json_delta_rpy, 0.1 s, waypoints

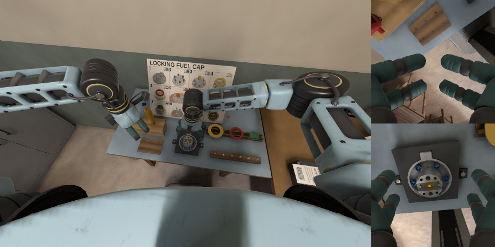R 384 -24 91, 0 0 -100, -25 -97 0, 95, tips 19 -55 132, 19 56 131, -19 57 132, -19 -56 132. L 334 181 225, 0 0 -100, -71 -71 0, 15, tips 19 16 109, 19 -16 109, -19 -15 109, -19 16 109. Base. Head 0 60. Camera 120 2 635, 50 0 -87, 0 -100 0

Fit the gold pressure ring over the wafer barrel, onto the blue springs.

{"right": {"position": {"x": 22.7, "y": -68.3, "z": 1.7}, "rotation": {"roll": 0.0, "pitch": 0.0, "yaw": -37.6}, "grip": 0.76, "thumb": {"thumb_x": 0.0, "thumb_y": 3.7, "thumb_z": -0.2}, "index": {"index_x": 0.0, "index_y": -4.4, "index_z": -0.1}, "middle": {"middle_x": 0.0, "middle_y": -4.9, "middle_z": -0.2}, "ring": {"ring_x": 0.0, "ring_y": 4.9, "ring_z": -0.2}}, "left": {"position": {"x": 0.0, "y": -0.6, "z": 0.1}, "rotation": {"roll": 0.1, "pitch": 0.2, "yaw": -0.6}, "grip": 0.14, "thumb": {"thumb_x": 0.0, "thumb_y": 0.2, "thumb_z": 0.2}, "index": {"index_x": 0.0, "index_y": 0.1, "index_z": -0.3}, "middle": {"middle_x": 0.0, "middle_y": 0.5, "middle_z": -0.4}, "ring": {"ring_x": 0.0, "ring_y": 0.0, "ring_z": -0.1}}, "base": {"forward": -0.4, "left": -0.1, "turn_left": 0.0}, "head": {"pan": -0.1, "tilt": -0.3}}
